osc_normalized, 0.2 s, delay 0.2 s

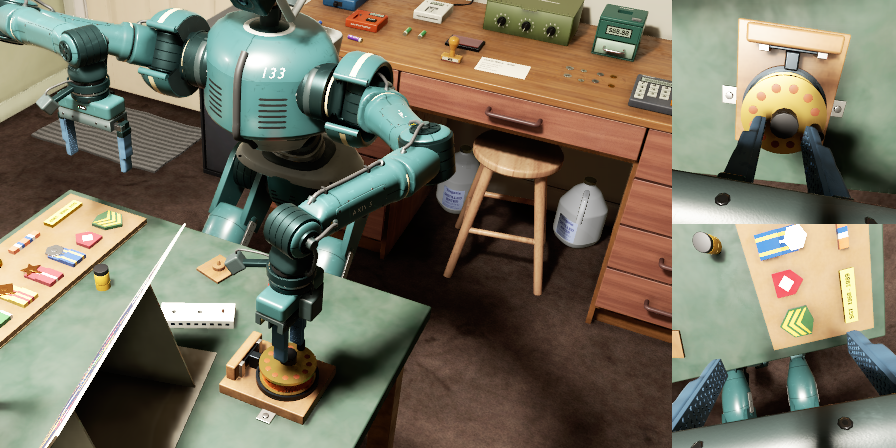R 390 -147 961, 0 0 -100, 0 -100 0, 110. L 571 339 871, 1 0 -100, -100 8 -1, 34. Base. Camera 1350 741 1707, -75 -33 -57, -43 90 5

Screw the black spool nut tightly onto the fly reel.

[0.000, 0.000, 0.000, 0.000, 0.000, 0.000, -1.00, 0.001, -0.001, -0.009, 0.000, 0.000, 0.588, 0.38, 0.000, 0.000, 0.000]
